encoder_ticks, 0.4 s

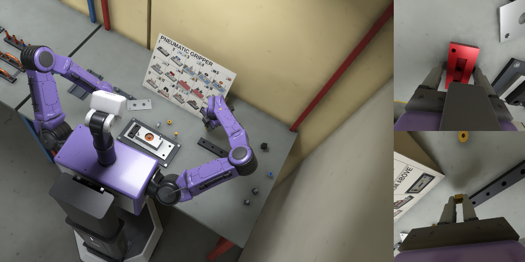R joints 132 46 38 105 92 78 53, 499 -260 76, 0 0 -100, -56 -83 0, 19. L joints 150 26 14 136 -52 -39 69, 354 214 20, 0 0 -100, 2 -100 0, 74. Torso joints 690. Base. Camera -320 -342 1547, 46 8 -88, 40 -91 13
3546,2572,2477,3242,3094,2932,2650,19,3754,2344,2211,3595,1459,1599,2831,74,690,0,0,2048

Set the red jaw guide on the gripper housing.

3546,2572,2477,3242,3095,2932,2650,0,3748,2342,2210,3595,1449,1606,2836,37,689,0,0,2048
